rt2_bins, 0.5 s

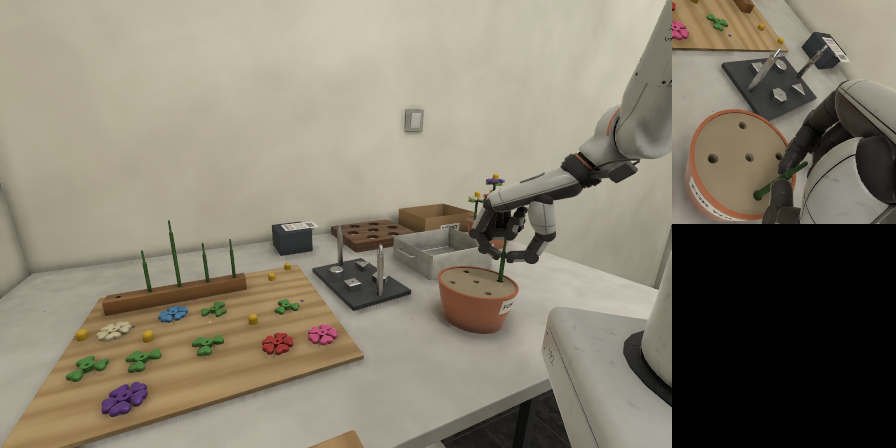R 208 -354 124, 8 -3 -100, 97 -23 9, 0, tips 25 52 155, 26 79 157, 9 64 91, -14 60 82, -31 59 74. Base. Camera 290 298 365, 37 -89 -27, -92 -38 -1

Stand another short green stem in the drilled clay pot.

0 128 128 128 128 128 128 238 128 123 128 127 135 127 128 127 136 128 128 134 128 127 130 128 128 128
